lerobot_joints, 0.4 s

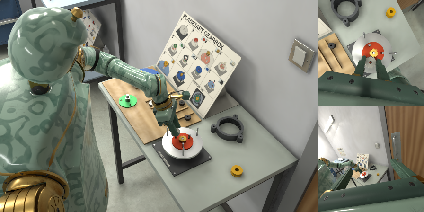R joints 21 60 22 107 -73 87 -64, 414 -332 1318, 39 92 -7, 92 -39 -6, 110. L joints 7 57 -24 128 68 -90 -125, 383 290 916, 37 -11 -92, -28 -96 0, 29. Torso joints 396. Base. Camera 256 -589 1867, 5 73 -69, 100 -7 0
{"right_j1.pos": 20.8, "right_j2.pos": 59.8, "right_j3.pos": 22.4, "right_j4.pos": 107.0, "right_j5.pos": -72.6, "right_j6.pos": 86.7, "right_j7.pos": -63.6, "right_grip.pos": 100, "left_j1.pos": 7.2, "left_j2.pos": 56.9, "left_j3.pos": -24.1, "left_j4.pos": 128.0, "left_j5.pos": 68.1, "left_j6.pos": -90.3, "left_j7.pos": -125.0, "left_grip.pos": 27, "t1.pos": 395.8, "forward.pos": 0.0, "left.pos": 0.0, "turn_left.pos": 0.0}

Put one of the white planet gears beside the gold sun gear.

{"right_j1.pos": 20.9, "right_j2.pos": 59.8, "right_j3.pos": 22.4, "right_j4.pos": 107.0, "right_j5.pos": -72.6, "right_j6.pos": 86.7, "right_j7.pos": -63.6, "right_grip.pos": 100, "left_j1.pos": 7.6, "left_j2.pos": 56.3, "left_j3.pos": -24.6, "left_j4.pos": 127.2, "left_j5.pos": 67.5, "left_j6.pos": -90.5, "left_j7.pos": -125.3, "left_grip.pos": 15, "t1.pos": 395.8, "forward.pos": 0.1, "left.pos": 0.0, "turn_left.pos": 0.0}
